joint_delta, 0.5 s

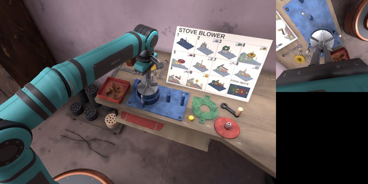R joints 0 5 96 0 79 -92, 703 1 943, 0 0 -100, -100 -4 0, 13. Camera 235 -382 1583, 45 44 -77, 63 -78 -7

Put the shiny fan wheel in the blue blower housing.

R501508549501442499495
